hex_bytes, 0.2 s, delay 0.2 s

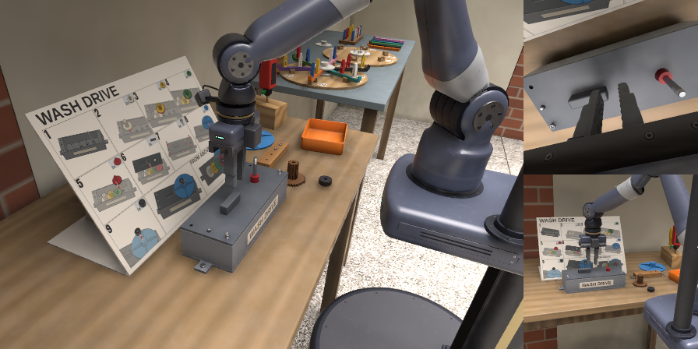R -35 380 626, 0 100 0, 40 0 92, 22. Base. Camera 493, 2 51 86, 100 -4 0

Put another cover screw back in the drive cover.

88CAC284C800800800CD6800800800
